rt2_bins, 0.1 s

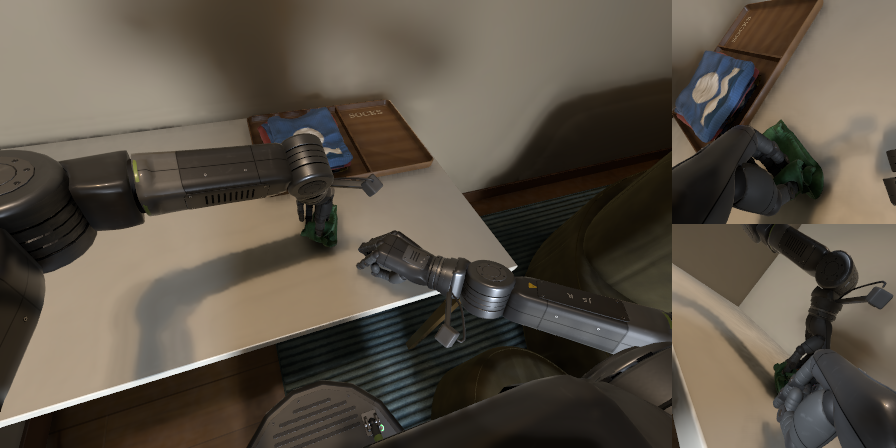R 353 -145 818, 45 41 -79, 58 54 61, 0, tips 21 44 81, 18 48 125, 6 44 74, -10 40 66, -22 39 60. L 458 -87 827, -23 11 -97, -87 42 25, 6, tips 16 -37 124, 21 -59 125, 3 -58 125, -13 -53 122, -28 -54 109. Base. Head -17 49. Camera 109 14 1325, 56 -22 -80, -30 -95 5

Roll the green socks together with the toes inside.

0 128 128 128 128 128 128 255 128 128 128 128 128 128 128 128 128 128 128 128 128 128 128 130 127 128 132 136 129 255 128 128 128 128 128 128 128 128 128 128 128 128 128 128 128 128 128 128 128 128
